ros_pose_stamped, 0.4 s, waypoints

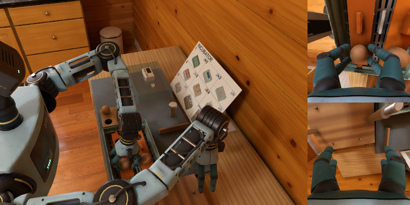R 595 -101 226, 0 0 -100, 0 100 0, 112, tips 19 -66 131, 19 66 131, -19 66 131, -19 -66 131. L 350 48 86, -15 -4 -99, 97 16 -16, 40, tips 19 28 130, 19 -28 131, -19 -28 131, -19 28 131. Base. Camera 388 -524 925, 9 73 -68, 99 -12 0
right_pose: {position: {x: 0.5951, y: -0.1006, z: 0.2262}, orientation: {x: 0.000, y: -1.000, z: 0.001, w: 0.001}}
right_gripper: {position: 0.1117}
right_thumb: {thumb_x: 0.0186, thumb_y: -0.0659, thumb_z: 0.1312}
right_index: {index_x: 0.0186, index_y: 0.0657, index_z: 0.1312}
right_middle: {middle_x: -0.0186, middle_y: 0.0657, middle_z: 0.1312}
right_ring: {ring_x: -0.0186, ring_y: -0.0657, ring_z: 0.1312}
left_pose: {position: {x: 0.3497, y: 0.0481, z: 0.0856}, orientation: {x: -0.645, y: -0.760, z: 0.063, w: 0.046}}
left_gripper: {position: 0.0398}
left_thumb: {thumb_x: 0.0190, thumb_y: 0.0281, thumb_z: 0.1303}
left_index: {index_x: 0.0186, index_y: -0.0278, index_z: 0.1305}
left_middle: {middle_x: -0.0186, middle_y: -0.0279, middle_z: 0.1309}
left_ring: {ring_x: -0.0186, ring_y: 0.0279, ring_z: 0.1309}
base: {forward: 0.0000, left: 0.0000, turn_left: 0.000}

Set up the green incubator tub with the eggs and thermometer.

right_pose: {position: {x: 0.5953, y: -0.1007, z: 0.2261}, orientation: {x: 0.000, y: -1.000, z: 0.001, w: 0.000}}
left_pose: {position: {x: 0.3488, y: 0.0639, z: 0.1272}, orientation: {x: -0.645, y: -0.760, z: 0.063, w: 0.046}}
left_gripper: {position: 0.0395}
left_thumb: {thumb_x: 0.0190, thumb_y: 0.0283, thumb_z: 0.1313}
left_index: {index_x: 0.0186, index_y: -0.0278, index_z: 0.1315}
left_middle: {middle_x: -0.0186, middle_y: -0.0287, middle_z: 0.1308}
left_ring: {ring_x: -0.0186, ring_y: 0.0287, ring_z: 0.1309}
base: {forward: 0.0002, left: -0.0002, turn_left: -0.001}
